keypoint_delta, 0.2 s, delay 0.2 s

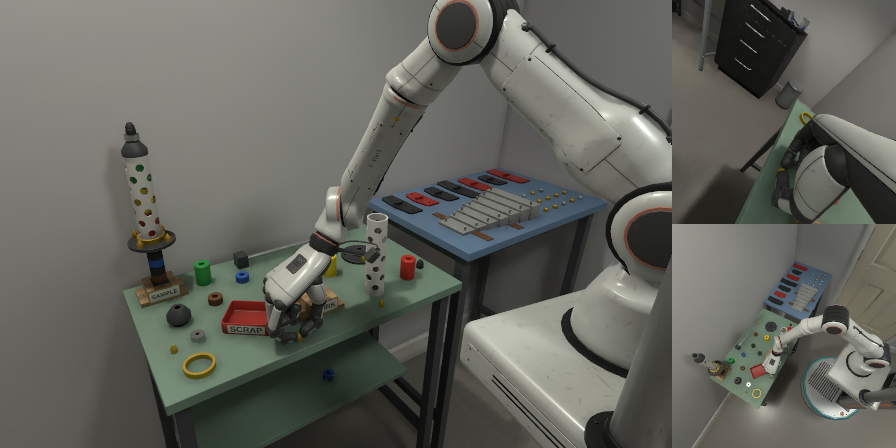R -79 605 737, 0 100 0, -84 0 -55, 0, tips 25 52 156, 26 80 158, 9 62 105, -14 57 93, -30 55 84. Base. Camera 1330, 0 42 91, 100 0 0

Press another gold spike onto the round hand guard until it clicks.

R500481502t501509494i501491494m500499495r500500496l501501496 B500500500
